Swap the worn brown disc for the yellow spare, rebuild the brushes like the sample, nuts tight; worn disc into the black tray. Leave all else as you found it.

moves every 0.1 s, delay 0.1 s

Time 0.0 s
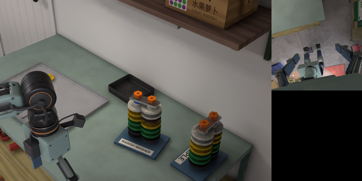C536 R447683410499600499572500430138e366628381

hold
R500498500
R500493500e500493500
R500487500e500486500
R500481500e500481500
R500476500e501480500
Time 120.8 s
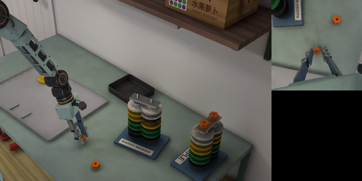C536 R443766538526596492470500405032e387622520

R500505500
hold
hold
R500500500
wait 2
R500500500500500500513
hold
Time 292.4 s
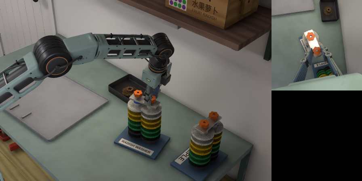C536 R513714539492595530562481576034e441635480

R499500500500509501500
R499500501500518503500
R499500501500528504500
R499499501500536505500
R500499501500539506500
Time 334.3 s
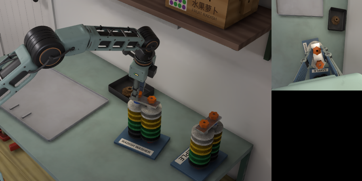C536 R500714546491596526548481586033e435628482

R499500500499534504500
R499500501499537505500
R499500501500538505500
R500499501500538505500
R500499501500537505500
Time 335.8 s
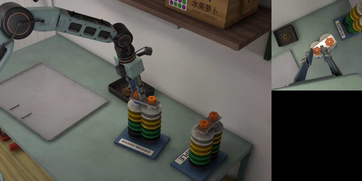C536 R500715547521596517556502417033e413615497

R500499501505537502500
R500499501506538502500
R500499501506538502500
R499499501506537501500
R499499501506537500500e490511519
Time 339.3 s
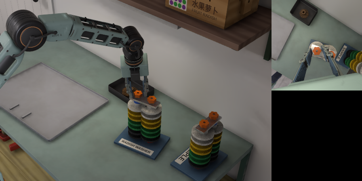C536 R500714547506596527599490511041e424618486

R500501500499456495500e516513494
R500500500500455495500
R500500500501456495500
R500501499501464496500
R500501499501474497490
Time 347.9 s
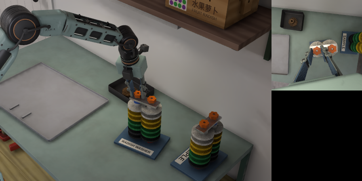C536 R500715547515596523589497454033e419616491

R501498500503538504500
R500498500504537503500
R500498500504538502500
R500498500504537502500
R500499501505538502500
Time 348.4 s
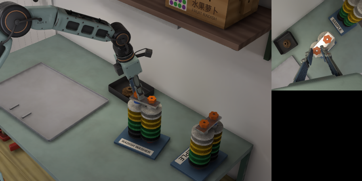C536 R500715547524596514537504407033e411616499

R500499501506537502500
R500499501506537502500
R500499501506538501500
R499499501506537500500
R499499501506537500500
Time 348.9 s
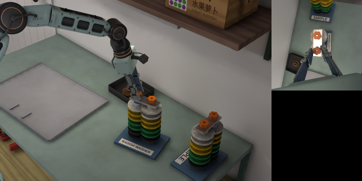C536 R500715547527596502468511406033e405620509

R499499502506537500500
R499500502506536499500
R499500502506531499500
R499500502504524499510e496511511
R499500502503513499507
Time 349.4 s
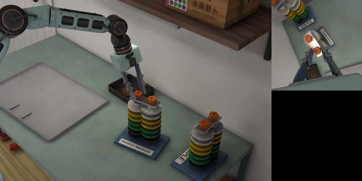C536 R499715546526596492419517444034e403627517

hold
hold
hold
hold
hold
hold
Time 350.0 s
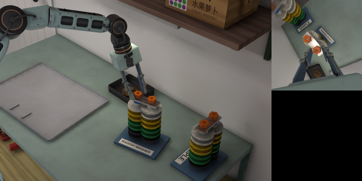C536 R499715547526596492416519450041e402628519

R500500500499490500500
R501500500497479501500
R501500499496468501500
R501500499495460500500
R501500499495456500500
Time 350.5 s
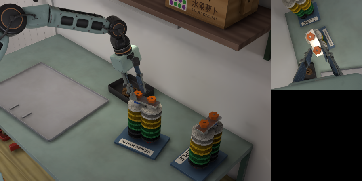C536 R500715547527596498439515422041e403625516

R500499500495455500500
R501500500495456499500
R501500500495455498500
R500500500495456498500
R500500499495456498500
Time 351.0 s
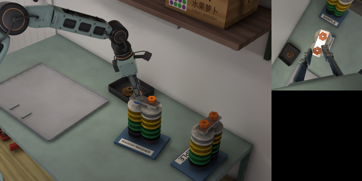C536 R500715547525596512518507402041e408617504

R500501499496456498500
R501500500496456497500
R500500500496455496500
R499500500497456496500e515502485
R500500500497455496500
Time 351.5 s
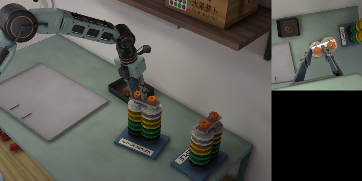C536 R500715547516596522584498446041e416615493

R500501500498455496500
R500501499498456495500
R500501499499456495500
R500500500499455495500
R500501500500455495500
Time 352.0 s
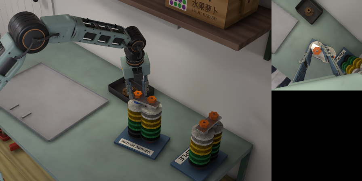C536 R500714547504596527596489527041e425619485

R500501499500456495500
R500500499501457495500
R500500500501464496500
R500501500501473497490
R500501500501485498500
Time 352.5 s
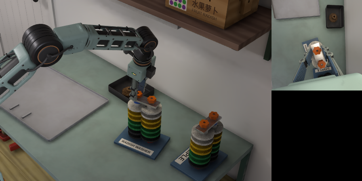C536 R500715546491596526551482584041e434627482

hold
hold
R500500499500502500500
R500500500499509501500
R500500500499518502500
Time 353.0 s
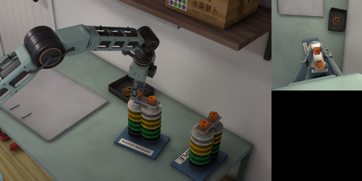C536 R500714546490596526545481587033e436628481

R500500500499528503500
R500500500499534504500
R500500500499537505500
R500500500500538505500e485488510
R500499500500538505500
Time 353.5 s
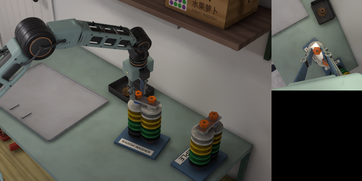C536 R500715547500596528586486549033e430622482

R500499500500538505500
R500499500501537505500
R500498500501538505500
R500498500502537505500
R501498500502538505500
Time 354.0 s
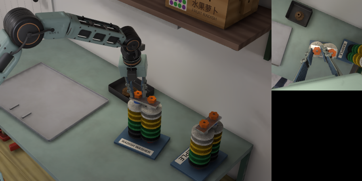C536 R500715547512596525598493480033e422617488

R501498500503537504500
R501498500503537503500
R500498500503537503500
R500499500504538503500
R500499500504538503500
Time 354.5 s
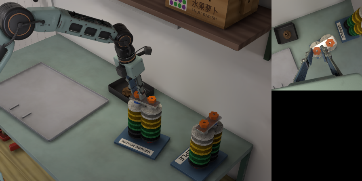C536 R500715547521596518562501421033e414615495

R500499500504537503500
R500499500505538503500
R500499500506537502500
R499499501506537501500
R499499501506537501500
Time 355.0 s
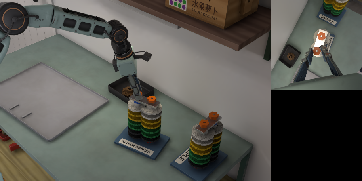C536 R500715547526596507496509400033e408617505

R499499501506537501500
R499500501506537500500e491513519
R499500502506537500500
R499500502506537499500
R499500502505531499500
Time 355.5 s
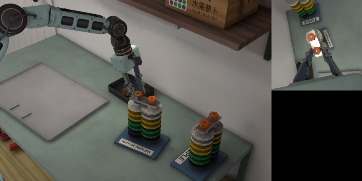C536 R500715546526596495433515427033e403624515

R499500502504523498507
R499500502503512499500
R499500502502504499500
hold
hold
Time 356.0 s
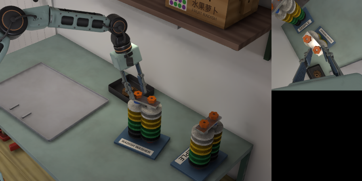C536 R499714547526596491415518450041e402629519

hold
R500501500499490500500
R501501500498478501500
R501500499496467501500
R501499499495460500500
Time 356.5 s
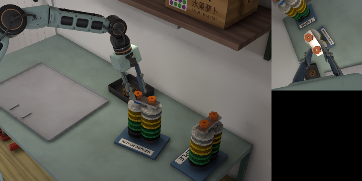C536 R499715547527596495428517432041e402626517

R501500499495457500500
R501500499495456500500
R501500499495456499500
R500500500495455498500
R500500500495455498500
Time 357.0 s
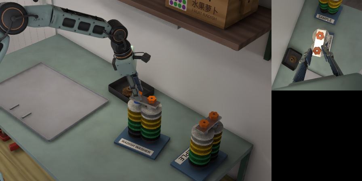C536 R500715547526596509501509400041e407618506

R501500500495456498500
R501500500496457498500
R500500500496455497500e515498483
R500500499496455496500
R499501500497456496500
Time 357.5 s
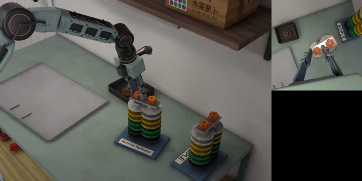C536 R500714547519596520574500433041e414615495

R500501500497455496500
R500500500498456496500
R500500500498455495500
R500501499499455495500
R500501499499455495500
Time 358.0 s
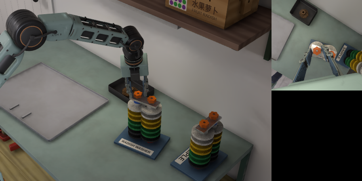C536 R500714547507596527599491510041e424617487

R500500499500455495500
R500500500500456495500
R500501499501457495500
R500501500501464496500
R500500499501473497490
